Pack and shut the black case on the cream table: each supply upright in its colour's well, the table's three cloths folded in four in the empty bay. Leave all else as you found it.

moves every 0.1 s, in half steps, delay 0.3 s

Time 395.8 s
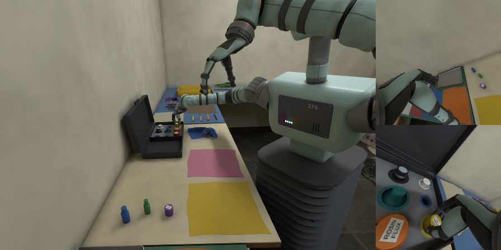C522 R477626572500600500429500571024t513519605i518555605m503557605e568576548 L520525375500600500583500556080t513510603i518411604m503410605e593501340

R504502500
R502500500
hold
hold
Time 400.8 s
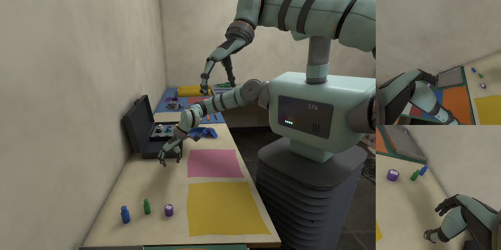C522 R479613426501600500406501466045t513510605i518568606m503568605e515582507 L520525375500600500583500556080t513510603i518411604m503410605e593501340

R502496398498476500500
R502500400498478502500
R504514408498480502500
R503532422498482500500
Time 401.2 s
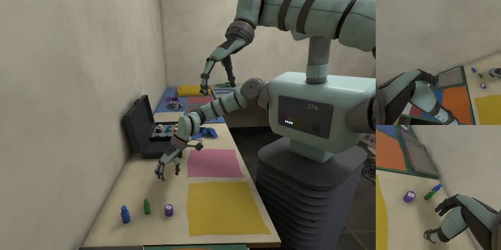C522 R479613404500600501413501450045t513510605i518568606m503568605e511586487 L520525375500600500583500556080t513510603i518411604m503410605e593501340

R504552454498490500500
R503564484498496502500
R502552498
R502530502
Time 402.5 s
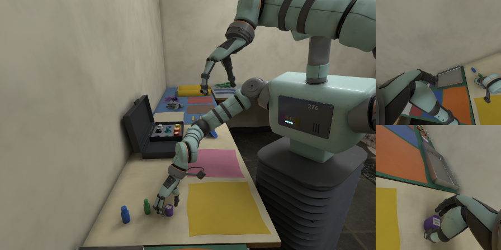C522 R479629382500600500423500436042t513512605i518567606m503567605e513593469 L520525375500600500583500556080t513510603i518411604m503410605e593501340

Rt500505500i500494500m500495500
Rt500505500i500494500m500495500
Rt500505500i500493500m500495500
Rt500501500i500495500m501500500
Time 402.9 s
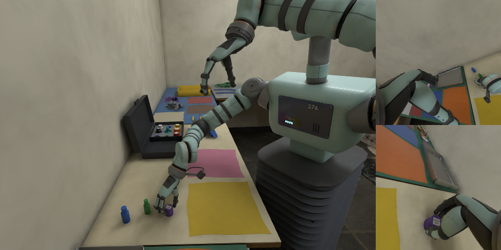C522 R479629382500600500423500436029t513518605i518559606m503561605e513593469 L520525375500600500583500556080t513510603i518411604m503410605e593501340

Rt500506498i499496498m501499499
Rt501512497i499494498m500497499
Ri499495498m500497499
hold
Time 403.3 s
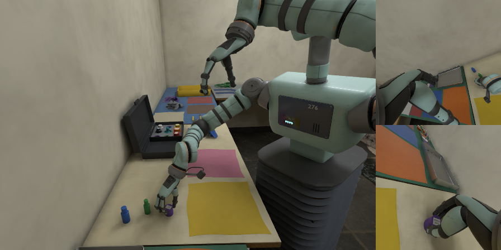C522 R479629382500600500423500436025t513519605i518555606m503558606e513593469 L520525375500600500583500556080t513510603i518411604m503410605e593501340

Rt501510498i500494498
hold
hold
R502482500
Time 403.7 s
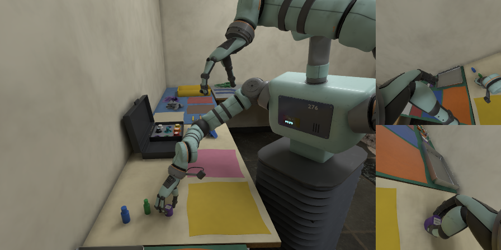C522 R479629382500600500423500436023t513521605i518555605m503558605e513593469 L520525375500600500583500556080t513510603i518411604m503410605e593501340

R502462502
R500432510500502500500
R497414522500504500500
R492434554500512500500
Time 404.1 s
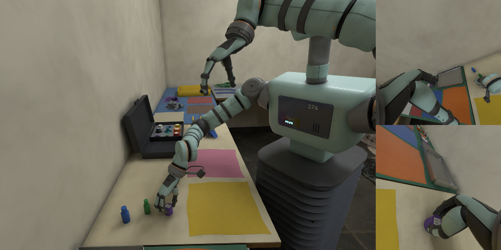C522 R479627382500600500423500436023t513521605i518555605m503558605e513592469 L520525375500600500583500556080t513510603i518411604m503410605e593501340

R485466583500520500500t501512497i499493498m500496498
R480486599500524500500t501513497i499492498
R480496603500526500500t501514496m500495498
R480498603502526500500
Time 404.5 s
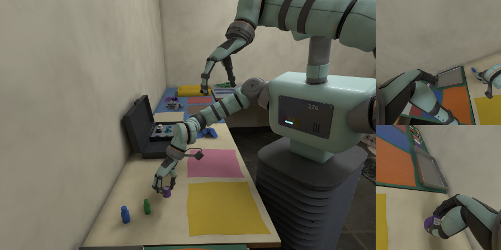C522 R478613390499600499419499441023t513521605i518555605m503558605e510587474 L520525375500600500583500556080t513510603i518411604m503410605e593501340

R480498601502526498500
R480498603502526498500
R480498603502526500500
R480498601502526500500
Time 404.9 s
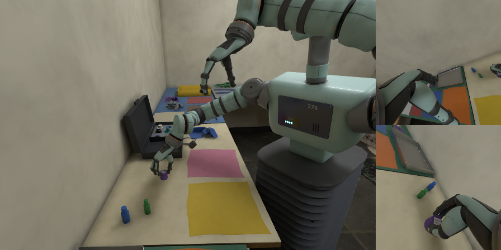C522 R473612412499600499409499458022t513522604i518555605m503558605e511585492 L520525375500600500583500556080t513510603i518411604m503410605e593501340

R480498601500526500500
R480496601500526500500
R480496601502526500500
R480496599502526500500
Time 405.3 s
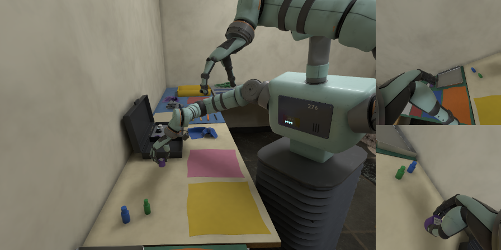C522 R468613435500600499403500476022t513522604i518555605m503558605e516580509 L520525375500600500583500556080t513510603i518411604m503410605e593501340

R482496599502526500500
R482496601502526500500
R480496601502526500500
R480496601500526500500e531478533
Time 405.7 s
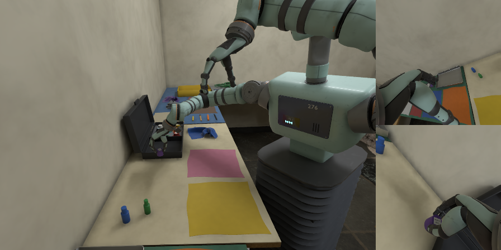C522 R463613458500600499400500496022t513522604i518555605m503558605e523572523 L520525375500600500583500556080t513510603i518411604m503410605e593501340

R480498601500526500500e529480529
R482498601502526500500e527484525
R482496601502526500500e521486519
R480496601502526502500e521492517
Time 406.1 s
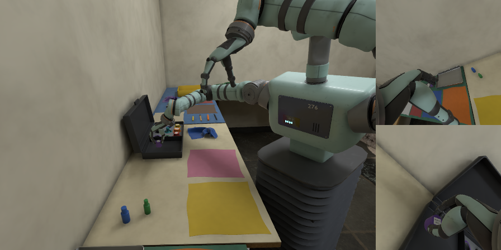C522 R458613480500600499401501515022t513522604i518555605m503558605e530564532 L520525375500600500583500556080t513510603i518411604m503410605e593501340

R482496601502526502500
R482496601502526500500
R482498601502526500500
R480500601502526500500
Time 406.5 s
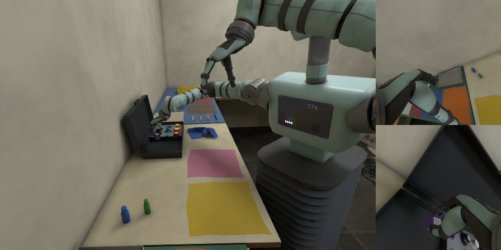C522 R453613502500600499406500534022t513522604i518555605m503558605e536561538 L520525375500600500583500556080t513510603i518411604m503410605e593501340

R482504595502524500500
R489528570502518500500
R494548542502512500500
R497544520
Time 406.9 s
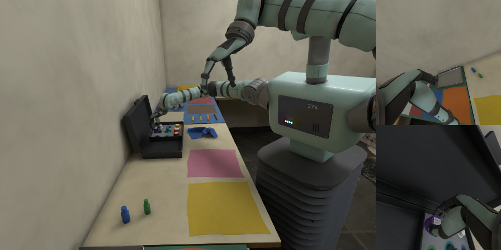C522 R449613522500600499413501550022t513522604i518555605m503558605e538560539 L520525375500600500583500556080t513510603i518411604m503410605e593501340

R502528504
R504512498500500502500
hold
R504496500
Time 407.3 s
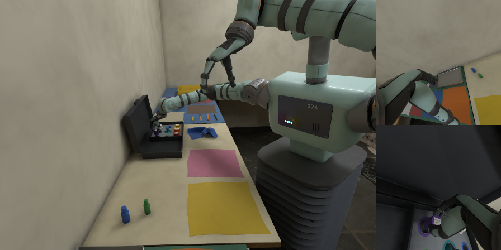C522 R446621533501600500419501558022t513522604i518555605m503558605e538566538 L520525375500600500583500556080t513510603i518411604m503410605e593501340

hold
hold
hold
R502496500
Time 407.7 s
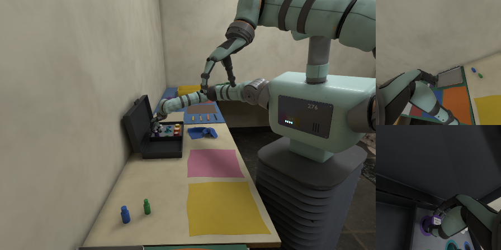C522 R446623533500600500419500558022t513522604i518555605m503558605e538567538 L520525375500600500583500556080t513510603i518411604m503410605e593501340

R502500500
R502502500
R502502500
R502502498
R502504498
R502506500
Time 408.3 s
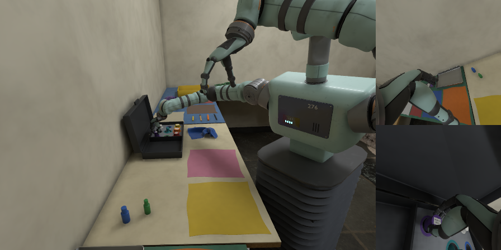C522 R446624533500600500419500558022t513522604i518555605m503558605e538567538 L520525375500600500583500556080t513510603i518411604m503410605e593501340

R504506500
R504506500
R504506500
R504502500
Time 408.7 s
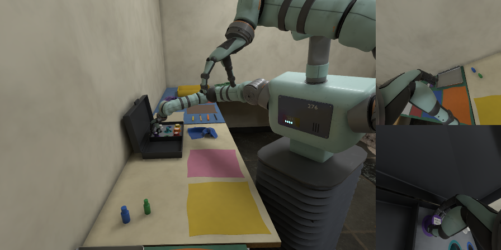C522 R446626533500600500419500558022t513522604i518555605m503558605e537569537 L520525375500600500583500556080t513510603i518411604m503410605e593501340

hold
hold
hold
Rt500511497m500496499
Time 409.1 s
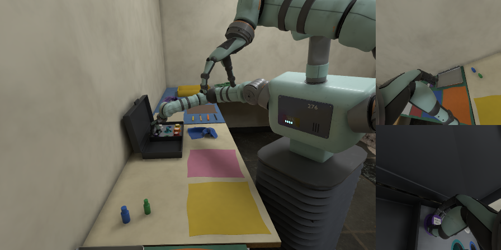C522 R446628533500600500419500558022t513522604i518555605m503558605e537570537 L520525375500600500583500556080t513510603i518411604m503410605e593501340

R502496498t500505499i500497499m500498500
Rt500499500i500501500m500501500
Rm500501500
Rt500499500i500502500m500502500
Rt500498500i500502500m500502500
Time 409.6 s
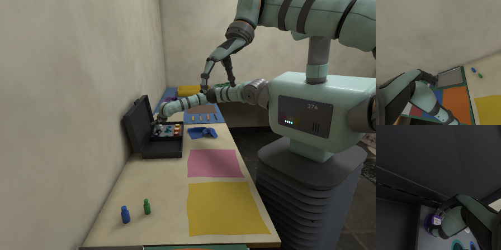C522 R446628533500600500419500558022t513521604i518555605m503558605e537570537 L520525375500600500583500556080t513510603i518411604m503410605e593501340

Rt500496500i500505500m500505500
Rt500495500i500506500
Rm500502500
R504496500t500498500
hold
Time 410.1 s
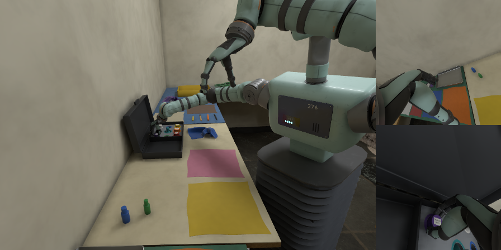C522 R446628533500600500419500558031t513518605i518560605m503563605e537570537 L520525375500600500583500556080t513510603i518411604m503410605e593501340

Rm501500500
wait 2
R502482500t500499500i500501500m500501500
R502462498
R504434496
R506414488500498500500
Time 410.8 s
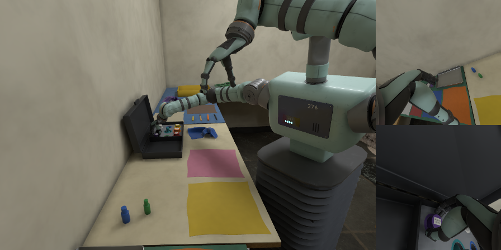C522 R446628533500600500419500558036t512515604i518564605m504564605e537570537 L520525375500600500583500556080t513510603i518411604m503410605e593501340

R512428458500490500500
R515454425500482500500
R516478409500476500500
R518492403500474500500
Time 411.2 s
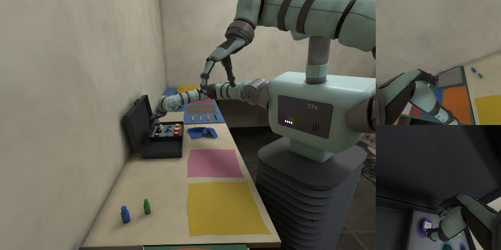C522 R446616532500600500418500558038t512514604i518564605m504565605e538562539 L520525375500600500583500556080t513510603i518411604m503410605e593501340

R518496401498476500500
R518496401498476500500
R518496399498474500500
R518496399498474500500
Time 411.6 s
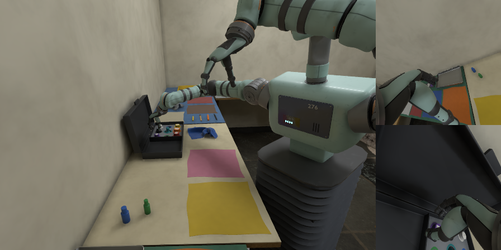C522 R449610514500600501410499543038t512514604i518564605m504565605e537559539 L520525375500600500583500556080t513510603i518411604m503410605e593501340

R516496401500474500500
R514496400500474500500
R512496398498474500500
R510496398498474500500
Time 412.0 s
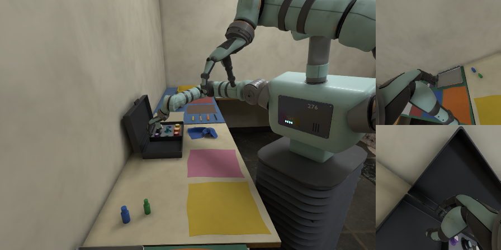C522 R452610495500600500404500528038t512514604i518564605m504565605e532560535 L520525375500600500583500556080t513510603i518411604m503410605e593501340

R508496398498476500500
R508496398498476500500
R510496400500476500500
R510496400500476500500
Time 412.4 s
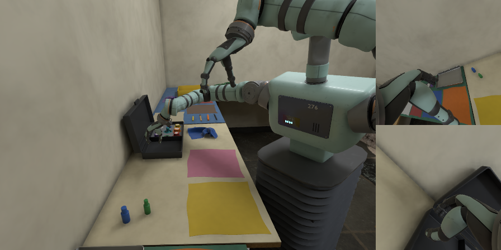C522 R455610470500600501400500507038t512514604i518564605m504565605e525566528 L520525375500600500583500556080t513510603i518411604m503410605e593501340

R508496400498476500500
R508496400498476500500
R508496400498474500500
R508496402498474500500
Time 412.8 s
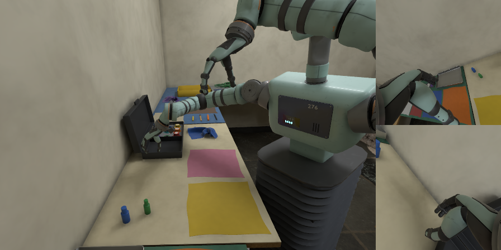C522 R456611448500600501401500489038t512514604i518564605m504565605e517573515 L520525375500600500583500556080t513510603i518411604m503410605e593501340

R510496402500476500500
R510496402500476502500
R508496400498476502500
R508496400498476500500
